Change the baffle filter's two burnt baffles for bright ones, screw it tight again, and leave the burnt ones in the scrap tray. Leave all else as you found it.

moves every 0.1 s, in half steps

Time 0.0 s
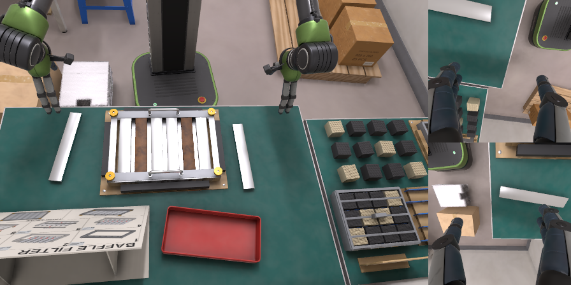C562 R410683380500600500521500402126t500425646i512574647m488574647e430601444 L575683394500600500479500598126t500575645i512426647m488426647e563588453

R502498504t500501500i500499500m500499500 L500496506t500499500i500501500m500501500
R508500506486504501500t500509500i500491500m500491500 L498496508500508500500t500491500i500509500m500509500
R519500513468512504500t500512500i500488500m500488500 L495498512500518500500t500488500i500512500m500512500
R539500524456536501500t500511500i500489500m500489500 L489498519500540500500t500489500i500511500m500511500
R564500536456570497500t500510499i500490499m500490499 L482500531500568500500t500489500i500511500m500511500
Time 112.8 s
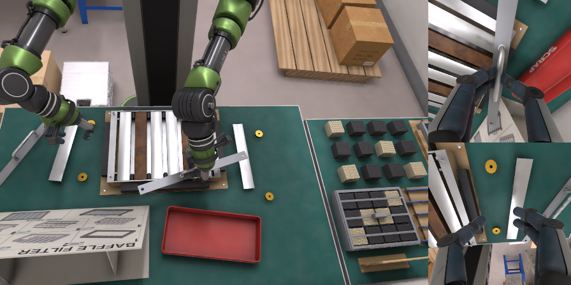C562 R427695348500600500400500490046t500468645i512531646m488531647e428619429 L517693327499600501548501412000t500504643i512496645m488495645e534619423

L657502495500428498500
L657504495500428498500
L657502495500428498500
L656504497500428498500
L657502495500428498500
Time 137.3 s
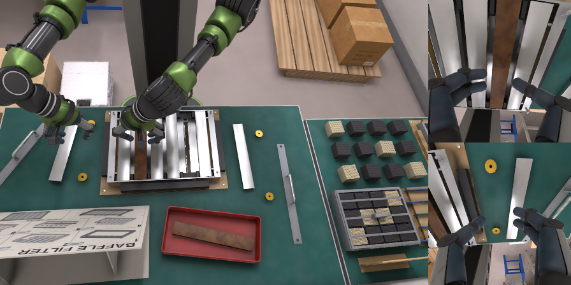C562 R427695348500600500400500490046t500468645i512531646m488531647e429634431 L472703353498600499401498489038t500528629i512473630m488473630e535634428

L500510506502502504500
hold
hold
hold
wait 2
L500502502
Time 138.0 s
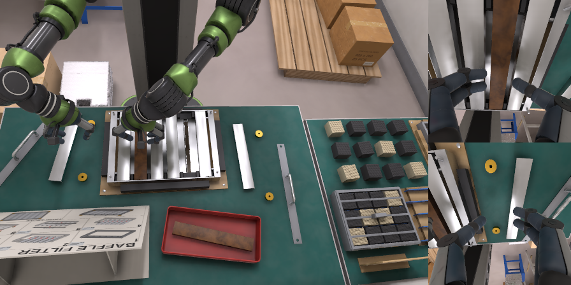C562 R427695348500600500400500490046t500468645i512531646m488531647e429634431 L472704353496600500401496490038t500528629i512473630m488473630e535634428

L500506502
L500512502
L500518502
L500526502498498498500
L500530502
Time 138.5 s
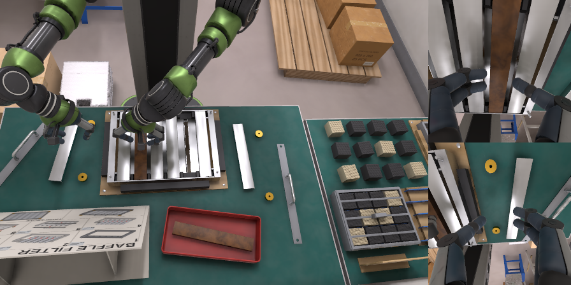C562 R427695348500600500400500490046t500468645i512531646m488531647e429634431 L471707353496600500401496490038t500528629i512473630m488473630e534634428

L502532502
L502530502
L502524502
L500518502
Lt500496500i500503501m500503501
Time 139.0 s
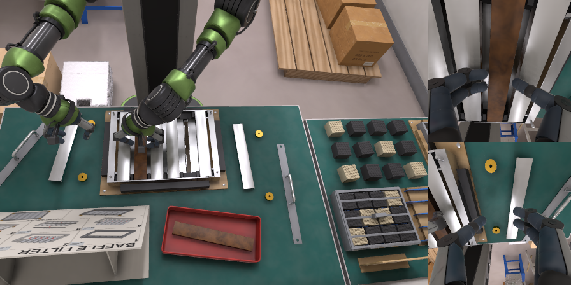C562 R427695349500600500400500490046t500468645i512531646m488531647e429634431 L471711353497600499401497489036t500528629i512474629m488474629e534634427

Lt500496501i500503502m500503502
Lt500496501i500503502m500503502
Lt500496501i500503502m500500502
Lt500495500i500498502m500497502
Lt500496498i500502501m500501501
Lt500488493i500508498m500508498
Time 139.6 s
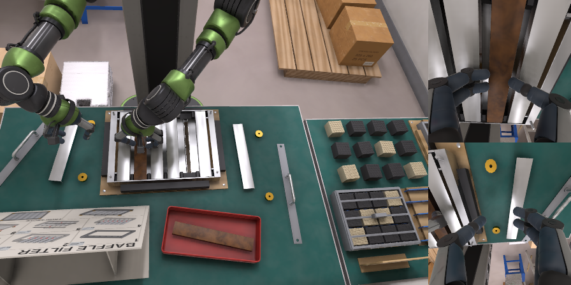C562 R427695349500600500400500490046t500468645i512531646m488531647e429634431 L471712353498600499401498489027t500521629i512477629m488477629e533634426

L504512504i500509497m500509497
Lt500489494i500510497m500509497
Lm500510497
hold
Lt500488493i500511497
hold
Lt500487492i500512496m500511496
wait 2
L504508504t500485491i500513496m500512496
L504506504
L504502504i500513495m500513495
L502498504t500484490i500514495
hold
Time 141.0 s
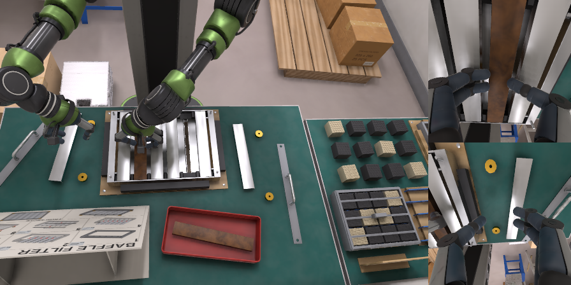C562 R427696348500600500400500490046t500468645i512531646m488531647e429634431 L471712353498600499401498489025t500520628i512478629m488477629e534634427

L502496504t500483489i500515494m500514494
hold
L502496502
Lt500482488i500516492m500516493
L500496500
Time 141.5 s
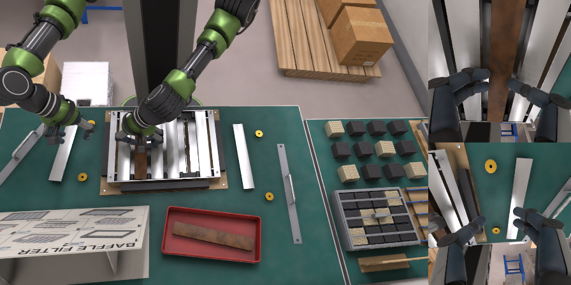C562 R427695348500600500400500490046t500468645i512531646m488531647e429634431 L472711353497600499401497489025t500520628i512478630m488477630e534634427

L500494502t500481487i500517492m500517492
L500490502
L502486502
L502482502
L502478502
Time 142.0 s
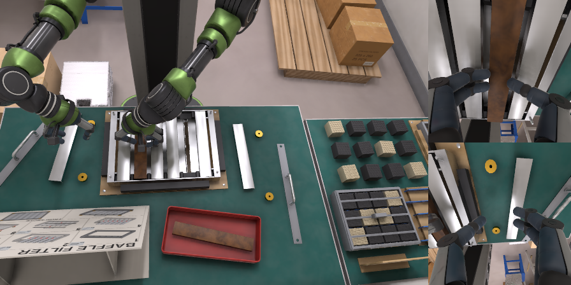C562 R427695348500600500400500490046t500468645i512531646m488531647e429634431 L471710353497600499401497489025t500520628i512478630m488478630e534634428

L500480502500494500500
L500486502500484500500
L500492502502472500500
L500498502502460498500
L500500502500460498500
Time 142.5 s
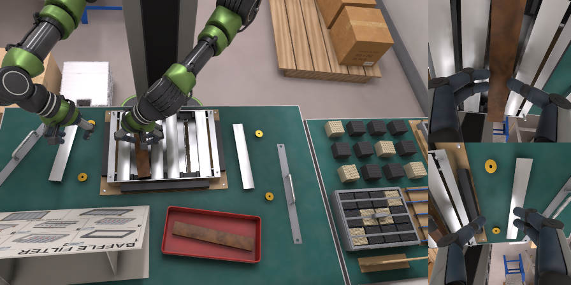C562 R427695348500600500400500490046t500468645i512531646m488531647e429634431 L472707353498600500403498476025t500520628i512478630m488478630e535634429

L500502502500468496500
L500504502500482496500t500490494i500509496m500509496
L500502500500492496500t500501500i500501500m500501500
Lt500502500i500499500m500499500
Lt500503500i500497500m500497500
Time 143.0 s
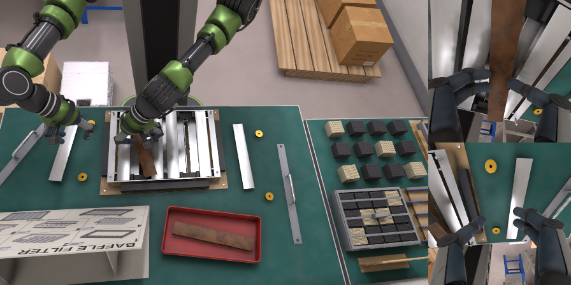C562 R427695348500600500400500490046t500468645i512531646m488531647e429634431 L472708353500600500407500463025t500520628i512478630m488478630e535634430

Lt500506500i500494500m500494500
Lt500508501i500493500m500494500
Lt500507501m500495500
Lt500505501
hold
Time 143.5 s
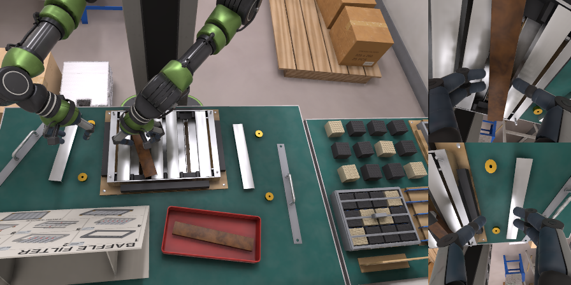C562 R427695348500600500400500490046t500468645i512531646m488531647e429634431 L471708353500600500407500463042t500530629i512471630m488471630e535634430

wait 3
L500502504
L500506504
L500510506
L500514506498498498500
L500512504
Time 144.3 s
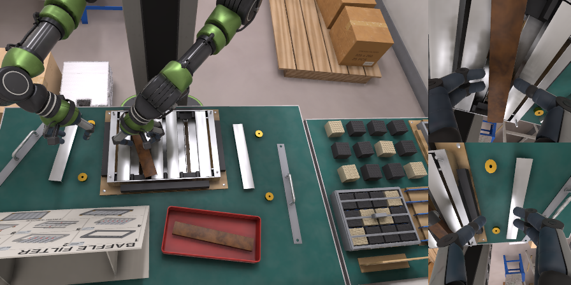C562 R427695348500600500400500490046t500468645i512531646m488531647e429634431 L471709354500600500407500463043t500530629i512470630m488471630e535634430

L500510504
L500506504
hold
hold
Lt500496500i500504500m500504500
Li500505500
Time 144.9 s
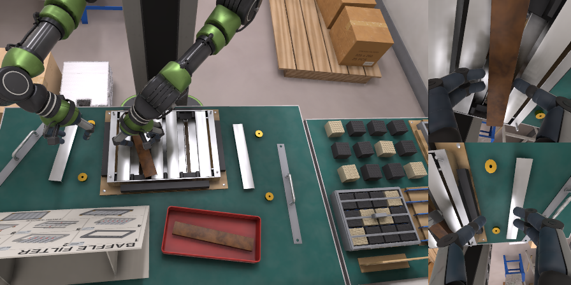C562 R427695348500600500400500490046t500468645i512531646m488531647e429634431 L471711354501600499407501462042t500530629i512471630m488471630e535634430

Lt500496500m500504500
Lt500496500i500505500m500504500
Lt500496500i500505500m500504500
Lt500501500i500500501m500504500
Lt500498499i500501499m500501500
Lt500494497i500504498m500503499
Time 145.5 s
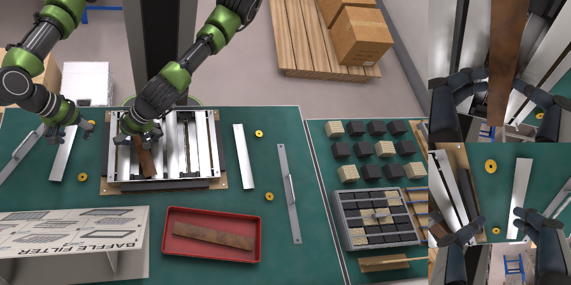C562 R427695348500600500400500490046t500468645i512531646m488531647e429634431 L471711354501600499407501462033t500526629i512476631m488476630e535634430

Lt500490496i500506497m500505498
L500496502
L500488502i500507498m500506498
L500472502
L502458500500500502500
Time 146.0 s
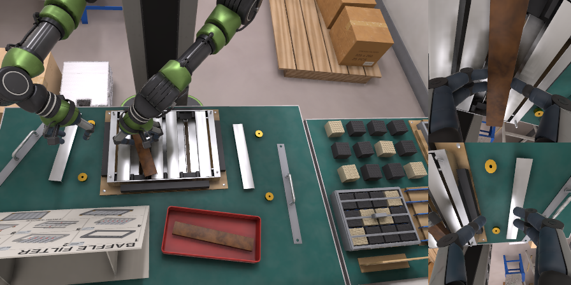C562 R427695348500600500400500490046t500468645i512531646m488531647e429634431 L471708354501600499407501462031t500524628i512476630m488476630e535634430

L513452489502496502500
L528454474502490502500
L549468445500478502500
L571482420500468500500
L588492401500462500500
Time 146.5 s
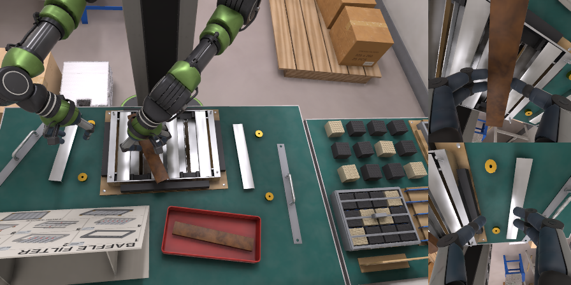C562 R427695348500600500400500490046t500468645i512531646m488531647e429634431 L479702345500600500413500451031t500524628i512476631m488476630e535634429

L596496391500458500500
L599498387500456498500
L601498388498456498500
L601498388498456498500
L601498388498456498500
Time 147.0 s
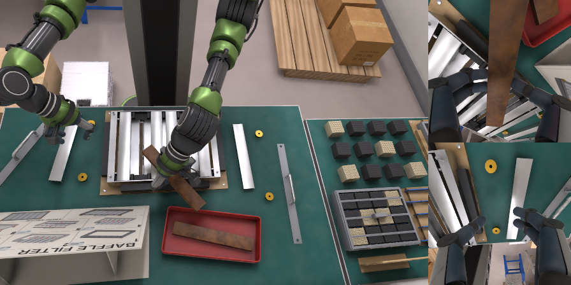C562 R427695348500600500400500490046t500468645i512531646m488531647e429634431 L499702322500600501432500427031t500524628i512476631m488476630e533633419

L601500386498456498500
L601500386498456498500
L601498388498456500500
L598498389498456500500
L590502399498460498500i500507497m500507497
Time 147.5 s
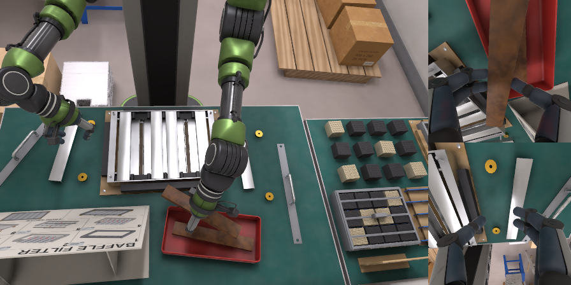C562 R427695348500600500400500490046t500468645i512531646m488531647e429634431 L519702298500600500457500410031t500524628i512476631m488476630e534629401

L577508412500464498500
L554512439500476498500
L532514466498486500500
L515510487
hold
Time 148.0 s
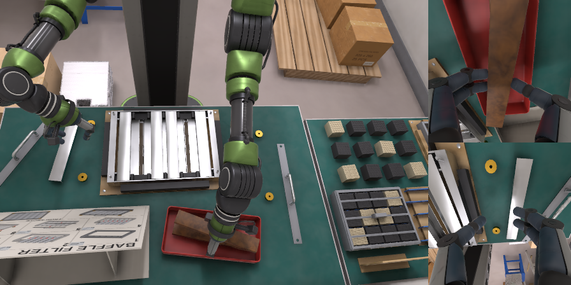C562 R427696348500600500400500490046t500468645i512531646m488531647e429634431 L528705288500600500470500405031t500524628i512476630m488476630e536624388

hold
hold
hold
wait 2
L500506502
L498516502
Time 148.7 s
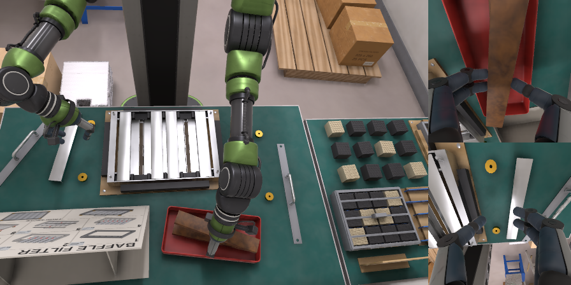C562 R427695348500600500400500490046t500468645i512531646m488531647e429634431 L528705288500600500470500405031t500524628i512476630m488476630e536624388

L498532500
L496542500
L496546498
L498542500
L500530500500500498500
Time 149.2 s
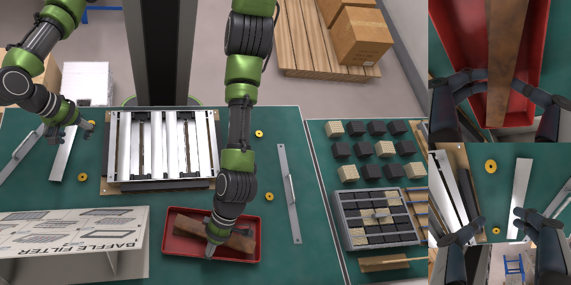C562 R427695348500600500400500490046t500468645i512531646m488531647e429634431 L528713287500600500470500405031t500524628i512476630m488476630e535621383

L500520502t500495498i500505498m500505498
Lt500498499i500502499m500502499
Lt500501500i500499500m500499500
L500500504t500502500i500498500m500498500
Lt500502500i500497500m500497500
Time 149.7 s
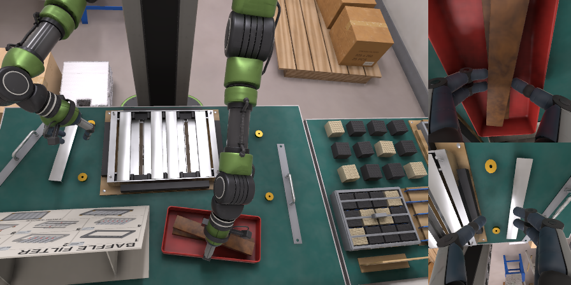C562 R427695348500600500400500490046t500468645i512531646m488531647e429634431 L528716287501600500470500405034t500526629i512475631m488475630e535619380

Lt500502500
hold
hold
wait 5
R490504505500504500500 L502482504
R475512511500510500500 L502464504
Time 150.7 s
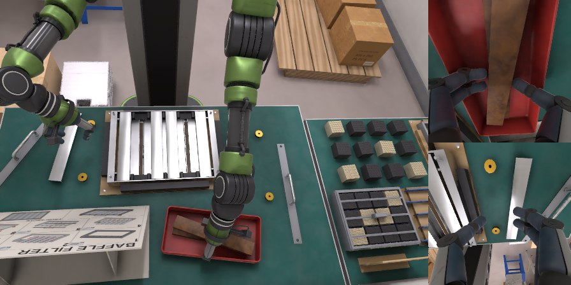C562 R426696349500600500400500491046t500468645i512531646m488531647e429634431 L528715288501600500470500405038t500528629i512473631m488473630e535620381

R455526517500516500500 L500436502
R441540523500522500500 L500412502
R445550521500520500500 L500404504500502500500t500501500
R457554518500516500500 L503410510t500505500i500495500m500496500
R475546511 L508434535500510500500t500507504i500493504m500493504
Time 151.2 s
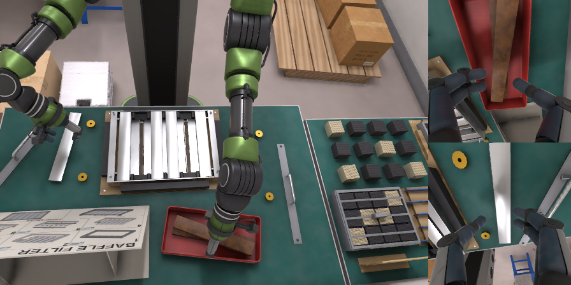C562 R416705352501600500400501504046t500468645i512531646m488531647e431634432 L528699288501600500469500405042t500530629i512471631m488471630e535624389

R490534505 L516460565502518500500
R498520504 L524480602502530500500t500504503i500496503m500496503
L533490630500538500500
L536496648500542502500
L537498654500544502500
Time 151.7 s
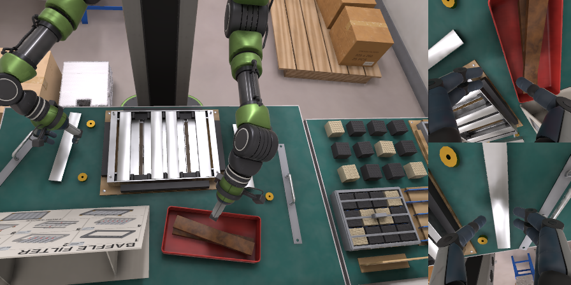C562 R416708352500600500400500505046t500468645i512531646m488531647e431634431 L533695310501600499449500414052t500535633i512466634m488466634e537632409

L537498656502544500500
L537500654502544500500
L535500654502544500500
L534500648502544500500
L529500626500536500500
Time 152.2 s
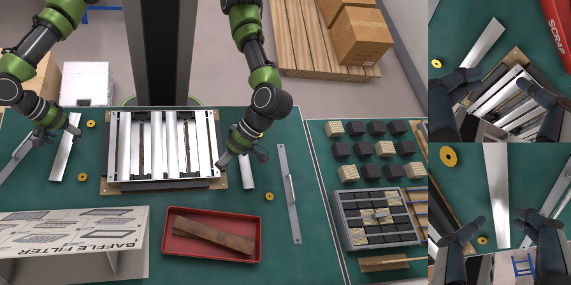C562 R416708352500600500400500505046t500468645i512531646m488531647e431634431 L540695341501600500425500433052t500535633i512466634m488466634e536634435

L521500595500528500500
L513500559
L506500528502510500500
L503500510502504500500
hold
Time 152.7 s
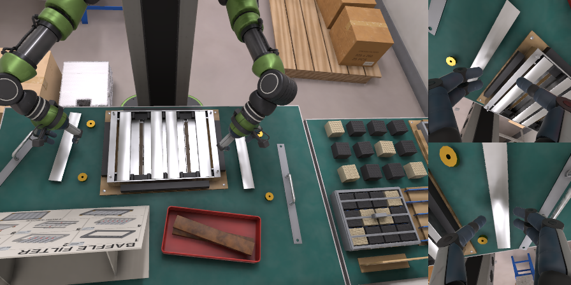C562 R416708352500600500400500505046t500468645i512531646m488531647e431634431 L543695351500600500419500441052t500535633i512466634m488466634e533634444

L500500502
hold
hold
R500500502 L500500502
Re498494498 Le500494498
Re498486496 Le500486498
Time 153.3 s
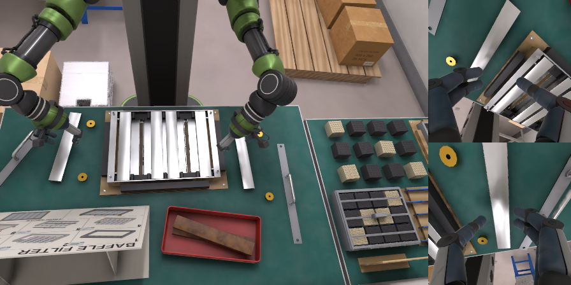C562 R416708352500600500400500505046t500468645i512531646m488531647e431634431 L543695351500600500419500441052t500535633i512466634m488466634e533633444

Re496474492 L500500502e500474498
Re497466490 Le500464496
R500500502e495458488 Le500458496
Re495456488 Le502456494
Re495458488 Le502456494
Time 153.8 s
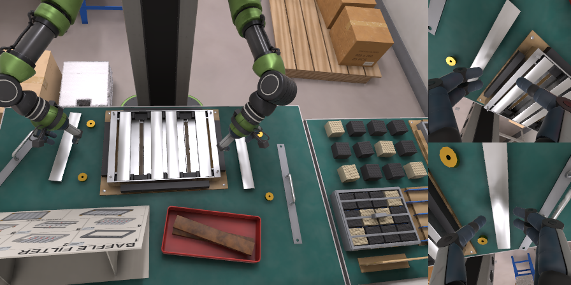C562 R416708352500600500400500505046t500468645i512531646m488531647e430627429 L543695351500600500419500441052t500535633i512466634m488466634e533627443

Re495462490 L502498502e502462494
R500498502 Le500472496
hold
hold
hold
hold
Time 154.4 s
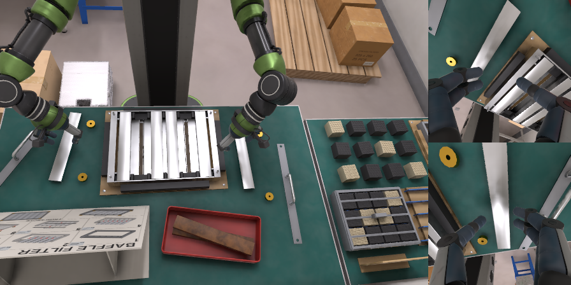C562 R416708352500600500400500505046t500468645i512531646m488531647e429622427 L543695350500600500419500441052t500535633i512466634m488466634e534621442

R498508502
R498520502
R496534502
R498542504
R498538504
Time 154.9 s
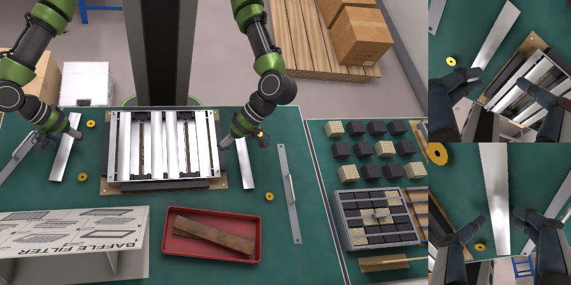C562 R415714352500600500400500505046t500468645i512531646m488531647e428622426 L543695351500600500419500441052t500535633i512466634m488466634e534621442

R498528502500500502500
hold
R500506502
hold
Rt500504500i500496500m500496500
Rt500505500m500495500
